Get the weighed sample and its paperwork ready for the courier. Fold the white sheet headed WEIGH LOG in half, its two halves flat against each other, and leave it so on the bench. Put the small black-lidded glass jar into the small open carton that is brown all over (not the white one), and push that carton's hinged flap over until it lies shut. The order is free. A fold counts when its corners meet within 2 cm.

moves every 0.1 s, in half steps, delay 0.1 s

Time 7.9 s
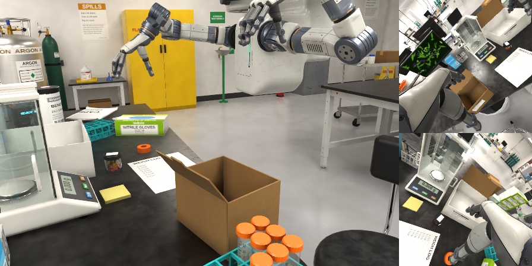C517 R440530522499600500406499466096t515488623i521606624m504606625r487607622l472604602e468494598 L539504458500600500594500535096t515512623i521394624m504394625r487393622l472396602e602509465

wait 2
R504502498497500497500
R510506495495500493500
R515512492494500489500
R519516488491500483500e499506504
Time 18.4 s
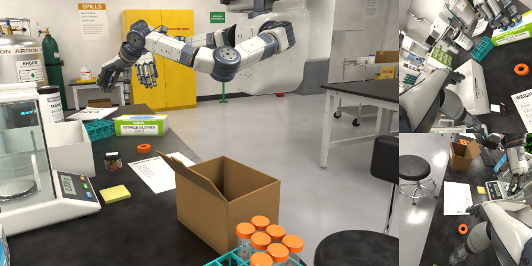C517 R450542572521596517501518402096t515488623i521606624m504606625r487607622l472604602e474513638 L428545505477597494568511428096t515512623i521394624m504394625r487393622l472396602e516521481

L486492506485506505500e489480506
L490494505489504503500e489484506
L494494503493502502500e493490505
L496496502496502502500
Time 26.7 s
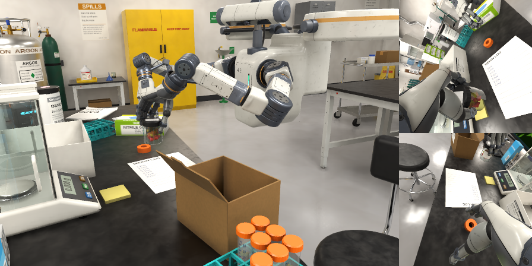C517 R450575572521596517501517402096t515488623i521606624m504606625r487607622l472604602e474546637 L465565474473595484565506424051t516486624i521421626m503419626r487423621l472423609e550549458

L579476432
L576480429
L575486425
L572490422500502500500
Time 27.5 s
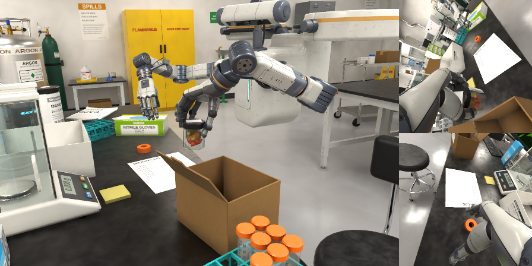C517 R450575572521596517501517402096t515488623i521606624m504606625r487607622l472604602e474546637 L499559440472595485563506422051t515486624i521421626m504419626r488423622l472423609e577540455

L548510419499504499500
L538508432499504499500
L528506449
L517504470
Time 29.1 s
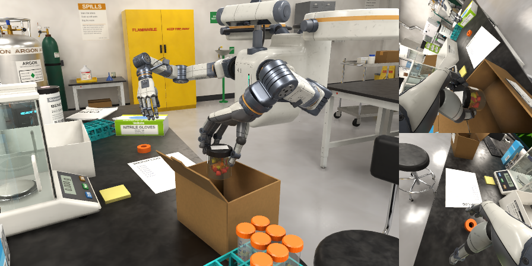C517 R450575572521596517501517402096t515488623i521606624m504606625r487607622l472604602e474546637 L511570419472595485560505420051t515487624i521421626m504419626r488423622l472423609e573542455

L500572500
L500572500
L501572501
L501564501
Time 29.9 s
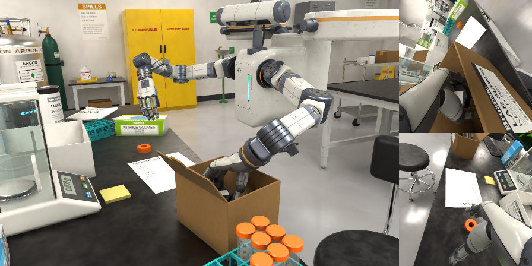C517 R450575572521596517501517402096t515488623i521606624m504606625r487607622l472604602e474546637 L511598419473595485561505421051t515487624i521421626m504419626r488423622l472423609e575548456

hold
hold
hold
L500502500
L500506500
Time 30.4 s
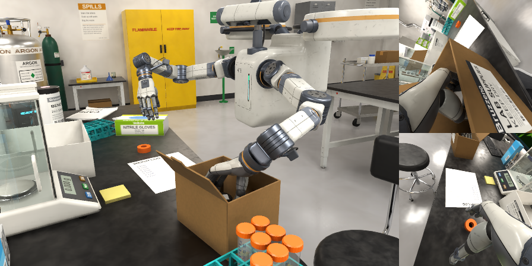C517 R450575572521596517501518402096t515488623i521606624m504606625r487607622l472604602e474546637 L511600419473595485561505421051t515487624i521421626m504419626r488423622l472423609e574549456

L499508501501500501500t501482498
L499510501
L500510500
L500498500
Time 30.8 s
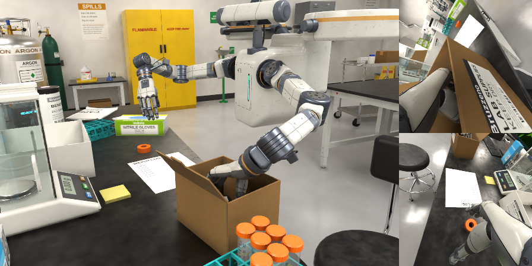C517 R450575572521596517501517402096t515488623i521606624m504606625r487607622l472604602e474546637 L511602419472595486561506421051t515487625i521421626m504419626r488422622l472423609e574550456

hold
L500500500
hold
hold
hold
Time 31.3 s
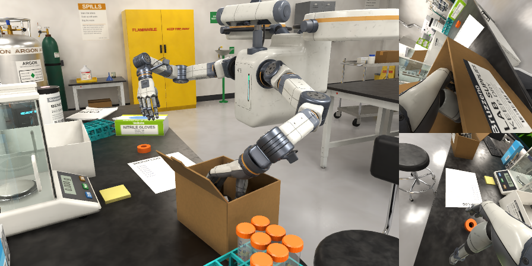C517 R450575572521596517501517402096t515488623i521606624m504606625r487607622l472604602e474546637 L511602419472595486561506421052t515487625i521421626m504419626r488423622l472423609e574550456

Lt501484498i499508499m500505499
Lt500493500i500503500m500502500r500501500
Lt500501500i500499500m500499500r500499500l500499500
Lt500503500i500497500m500497500r500497500l500497500
Lt500504500i500495500m500495500r500495500l500495500
Lt500512500i500487500m500489500r500486500l501486499
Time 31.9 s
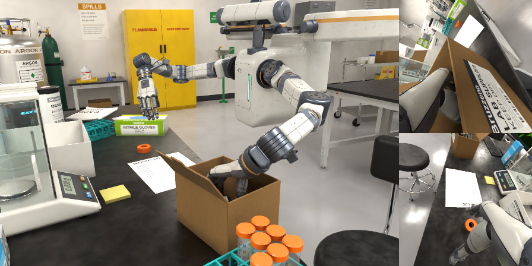C517 R450575572521596517501517402096t515488623i521606624m504606625r487607622l472604602e474546637 L511602419472595486560506421057t515489625i521419626m504416626r487420622l472421609e574550456

Lt500509500i500490500m500492500
Lm500496499l501493499
Ll500498499
Ll500498499
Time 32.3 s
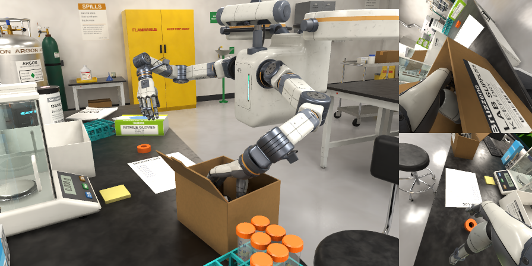C517 R450575572521596517501517402096t515488623i521606624m504606625r487607622l472604602e474546637 L511602419472595486561506421075t515499625i521408626m504408625r487407622l473408608e574550456

hold
hold
L501492499
L501478499
L500458500
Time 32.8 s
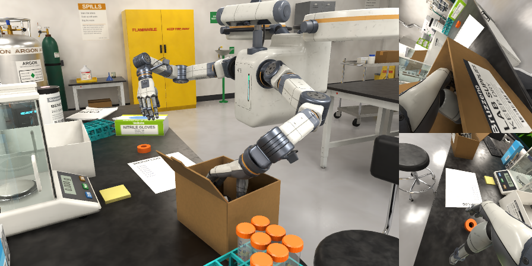C517 R450575572521596517501518402096t515488623i521606624m504606625r487607622l472604602e474546637 L511601419472595486560506421076t515499625i521408626m504408625r487407622l473406607e574550456

L500438500
L500416500
L500402500
L501396501499502499500
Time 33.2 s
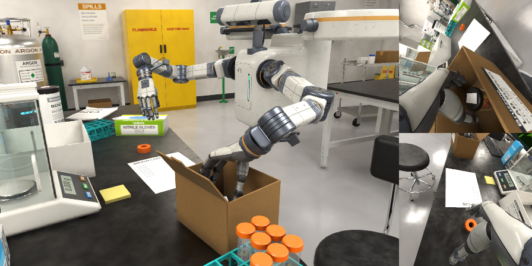C517 R450575572521596517501518402096t515488623i521606624m504606625r487607622l472604602e474546637 L511588419472595486561506421076t515499625i521408626m504408625r487407622l473406607e575546456

L500392500
L499392499
L497394497500498500500
L487412491500492500500
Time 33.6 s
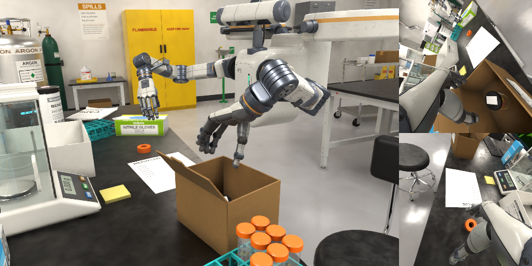C517 R450575572521596517501518402096t515488623i521606624m504606625r487607622l472604602e474546637 L511565419472595486560505420076t515499625i521408626m504408625r487407622l473406607e570541455

L480432484501486499500
L478460485506476497500
L484482488507468498500
L485492489507464498500
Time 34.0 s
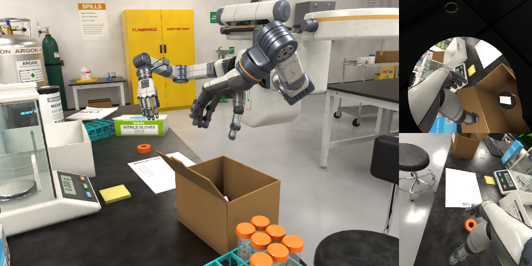C517 R450575572521596517501518402096t515488623i521606624m504606625r487607622l472604602e474546637 L508550416475596485569507428076t515499625i521408626m504408625r487407622l473406607e560534455

L485494489508464500500
L484496488510464498500
L484498488508462497500
L481500488507464498500
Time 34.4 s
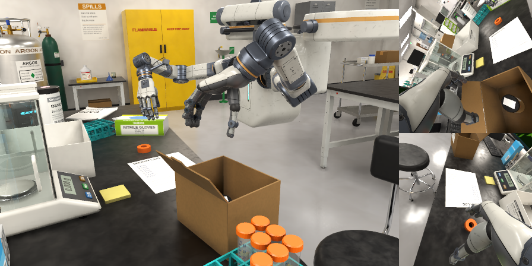C517 R450575572521596517501517402096t515488623i521606624m504606625r487607622l472604602e474546637 L505549414480597485586510449076t515499625i521408626m504408625r487407622l473406607e562535455

L481500485507464498500
L480500484510464498500
L478502485510464498500
L480502484507464498500e504500498
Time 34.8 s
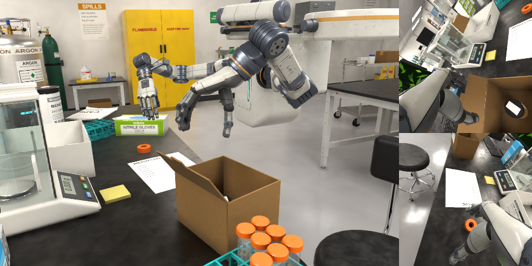C517 R450575572521596517501518402096t515488623i521606624m504606625r487607622l472604602e474546637 L501549411486598487596510476076t515499625i521408626m504408625r487407622l473406607e562536455

L480504484507464498500
L481502485508464497500
L478504485508464497500
L480504484507462498500
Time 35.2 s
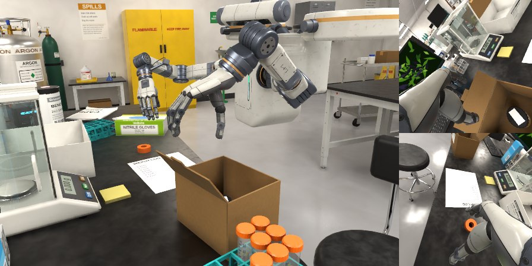C517 R450575572521596517501518402096t515488623i521606624m504606625r487607622l472604602e474546637 L497550408491599490600509503076t515499625i521408626m504408625r487407622l473406607e561536455

L482504487507462498500
L485506486508464497500
L485510486510466498500
L482520487507470498500
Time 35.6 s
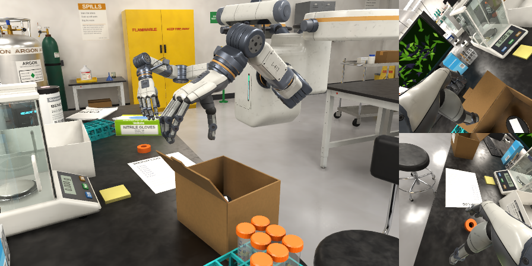C517 R450575572521596517501518402096t515488623i521606624m504606625r487607622l472604602e474546637 L493551404495600494595506532076t515499625i521408626m504408625r487407622l473406607e558536455

L484532488504474498500
L487552491503484500500
L496568496
L516560509
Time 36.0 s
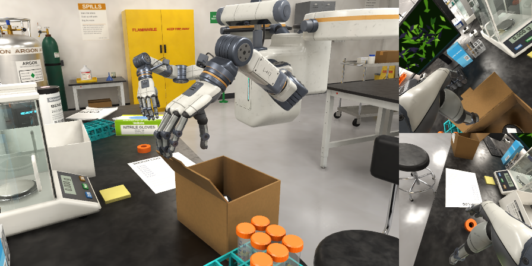C517 R450575572521596517501517402096t515488623i521606624m504606625r487607622l472604602e474546637 L490560402497600498587504549076t515499625i521408626m504408625r487407622l473406607e557540455

L536542525500500500500
L548520536
L553506540501500499500
L554494539505500494500i500501500
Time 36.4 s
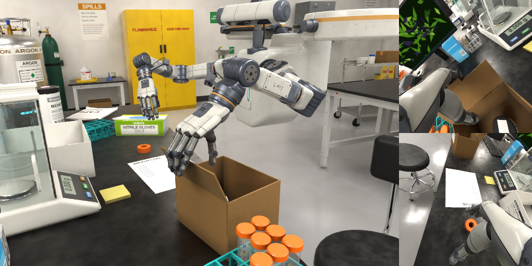C517 R450575572521596517501517402096t515488623i521606624m504606625r487607622l472604602e474546637 L496567406496600497587504549076t515499625i521407626m504408625r487407622l473406607e570542455

L548488536507500493500
L545496534505500491500
L544508532507502490500
L538520527505502491500
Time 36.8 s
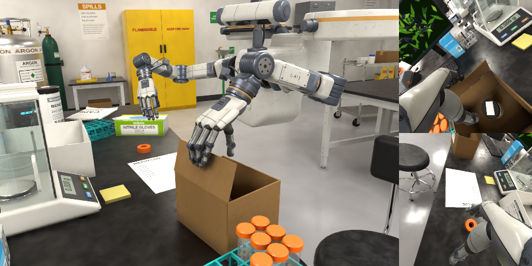C517 R450575572521596517501517402096t515488623i521606624m504606625r487607622l472604602e474546637 L507566415501600500587499549076t515499625i521408626m504408625r487407622l473406607e584536457

L529528521504500493500
L520528516505500494500e520490508
L513520509e510496504
L507510504501500499500e504498501
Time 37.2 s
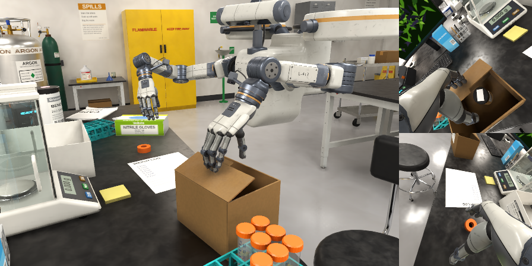C517 R450575572521596517501517402096t515488623i521606624m504606625r487607622l472604602e474546637 L514571420507600503587493549076t515499625i521408626m504408625r487407622l473406607e591531459

hold
hold
hold
L500502500
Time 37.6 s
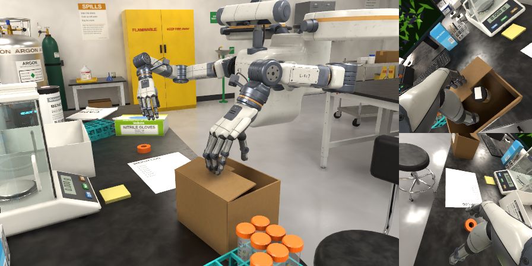C517 R450575572521596517501517402096t515488623i521606624m504606625r487607622l472604602e474546637 L515572420507600504587492549076t515499625i521408626m504408625r487407622l473406607e591530460

L500506500
L501508501
L501510501
L501512501
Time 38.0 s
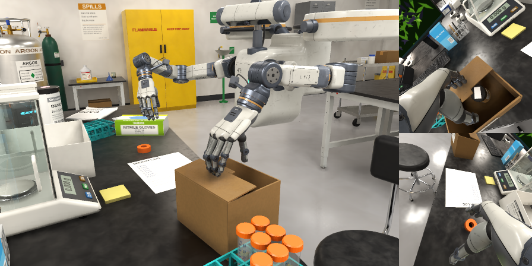C517 R450575572521596517501517402096t515488623i521606624m504606625r487607622l472604602e474546637 L515574421507600504587492549076t515499625i521408626m504408625r487407622l473406607e592530460

L500512503
L500510503
L500500500500500500500m500500501
L500500500501500499500
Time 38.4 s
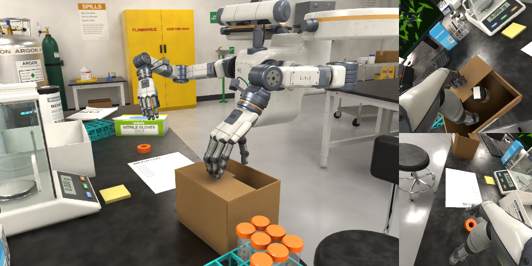C517 R450575572521596517501517402096t515488623i521606624m504606625r487607622l472604602e474546637 L515575421506600503587493549076t515499625i521408626m504408625r487407622l473406607e592530460

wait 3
Lm501500500
Lt500503500i500496500m501496500r500497500l500497499
L499496501t500513498i500486498m501485499r500486500l499489495
L497486503m501483499
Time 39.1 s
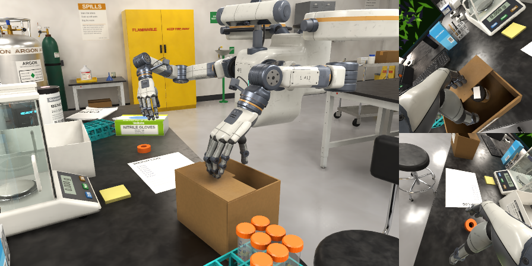C517 R450575572521596517501517402096t515488623i521606624m504606625r487607622l472604602e474546637 L515574421507600504587492549077t515500625i521407626m504408625r487406622l473405607e592530460

L492470509i500492499m500487500
L488454516i500499500m499498500
L476460541i500500501
L464480568500498500500t500501500
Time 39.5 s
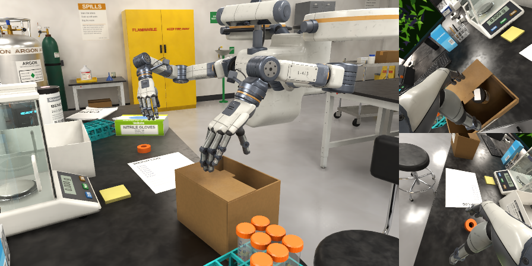C517 R450575572521596517501518402096t515488623i521606624m504606625r487607622l472604602e474546637 L513568423507600504587492549096t515511623i521394624m504391625r487393622l472396602e591531459

L454496585499498501500m500501500
L451502591499498501500
L453506592499496501500
L453510592499496501500
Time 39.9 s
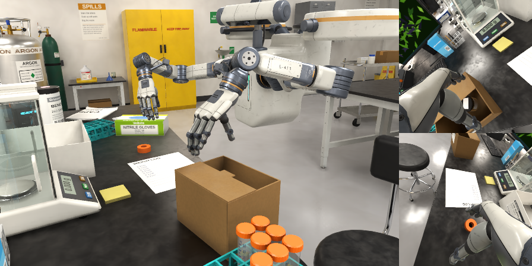C517 R450575572521596517501518402096t515488623i521606624m504606625r487607622l472604602e474546637 L504566439506600503586493550096t515512623i521396625m504393625r487393622l472396602e587534458

L453514590499498504500
L453522590500498503500
L454530588500498503500
L453536587499498501500
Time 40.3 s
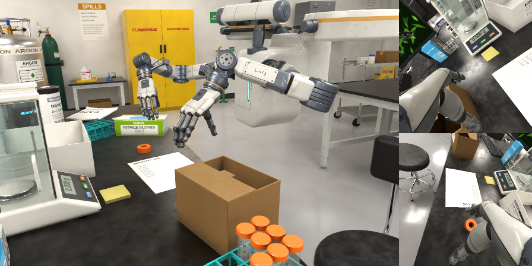C517 R450575572521596517501518402096t515488623i521606624m504606625r487607622l472604602e474546637 L493570459504600502585495552096t515512623i521396625m504393625r487393622l472396602e575542455

L457544582499498501500
L458552581500498503500
L459558579500496503500
L461558575499496501500e433544525
